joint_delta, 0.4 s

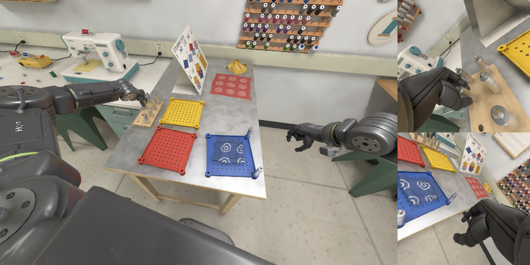R joints 103 65 -110 120 76 -45 24, 488 -192 152, 0 0 -100, 80 60 0, 17, tips 12 18 104, 12 60 105, 6 36 62, -8 34 55, -18 33 50. L joints 87 68 -112 76 56 -34 59, 586 515 51, 8 4 -100, -91 -42 -9, 11, tips 13 -26 105, 20 -50 105, 5 -49 105, -8 -34 50, -18 -34 45. Torso joints 698. Base. Head 20 52. Camera 124 26 561, 58 21 -79, 34 -94 0

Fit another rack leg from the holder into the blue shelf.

R500501500501500500500499t500500500i500500500m500500500r500500500l500500499 L537522514531523456464489t501491498i499504499m500503499r500500500l500500500 B500500500 E500500
